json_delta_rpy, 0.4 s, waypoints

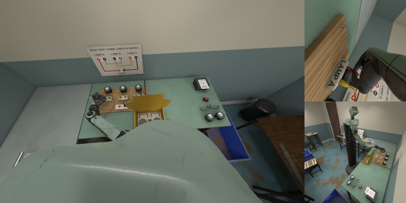R 449 608 72, 95 -13 -29, 13 99 -3, 0, tips 23 41 129, 25 64 131, 8 54 75, -14 52 67. Base. Camera 94 20 850, 48 15 -86, 31 -95 0

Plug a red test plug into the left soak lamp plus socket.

{"arm": {"position": {"x": -1.3, "y": 1.0, "z": -5.9}, "rotation": {"roll": 0.0, "pitch": 0.1, "yaw": 0.0}, "thumb": {"thumb_x": 1.5, "thumb_y": 12.1, "thumb_z": -6.0}, "index": {"index_x": 3.0, "index_y": -11.9, "index_z": -7.9}, "middle": {"middle_x": 0.0, "middle_y": 0.0, "middle_z": 1.0}, "ring": {"ring_x": 0.0, "ring_y": 0.0, "ring_z": 1.0}}}
